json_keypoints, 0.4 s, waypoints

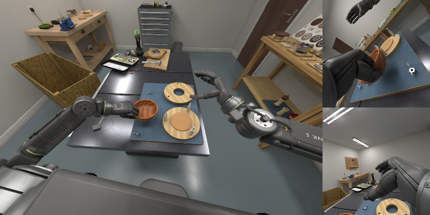R 443 -48 274, 30 90 -31, 81 -7 59, 71, tips 13 -2 104, 17 81 105, 3 81 105, -10 82 102, -23 79 90. L 392 194 87, 26 -28 -93, -37 86 -36, 0, tips 16 -34 103, 16 -48 105, 3 -45 103, -10 -42 101, -23 -46 92. Base. Camera 127 14 517, 62 11 -78, 18 -98 0
{"right": {"points": [407.4, -156.5, 310.8, 406.3, -45.1, 247.0, 479.9, -51.1, 300.3], "thumb": [13.0, -2.4, 104.3], "index": [17.4, 81.1, 105.4], "middle": [3.5, 81.3, 105.1], "ring": [-10.2, 81.7, 102.1], "little": [-22.8, 78.6, 90.3]}, "left": {"points": [361.2, 227.1, 198.1, 388.2, 202.4, 83.4, 395.7, 185.3, 90.6], "thumb": [16.5, -34.5, 102.8], "index": [15.5, -48.2, 105.2], "middle": [3.0, -44.6, 103.4], "ring": [-10.1, -42.0, 101.2], "little": [-23.1, -46.2, 91.7]}, "base": [0.0, 0.0, 0.000]}

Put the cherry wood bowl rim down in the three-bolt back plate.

{"right": {"points": [407.4, -156.8, 310.8, 406.1, -45.4, 246.9, 480.0, -51.4, 300.4], "thumb": [13.0, -2.5, 104.3], "ring": [-10.3, 82.5, 102.2], "little": [-23.6, 81.3, 88.8]}, "left": {"points": [386.0, 243.2, 240.6, 395.3, 179.4, 138.9, 405.0, 166.0, 150.1], "thumb": [16.8, -68.3, 78.9], "index": [15.9, -22.9, 91.2], "middle": [4.5, -36.4, 99.2], "ring": [-9.4, -38.5, 99.4], "little": [-23.1, -44.2, 90.7]}, "base": [-1.0, -0.2, 0.000]}
